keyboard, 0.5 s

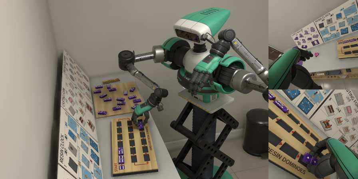R -31 943 1392, -9 99 11, -99 -8 -8, 21, tips 15 29 124, 24 65 125, 6 65 125, -10 43 56, -22 42 51. L 235 573 1092, -3 100 -1, 83 3 55, 96, tips 15 12 123, 21 -106 124, 4 -106 125, -13 -107 122, -28 -104 102. Base. Camera 992, -3 46 89, 100 7 0

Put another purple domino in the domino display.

R> d3 f5 s2 k2 j1 x15
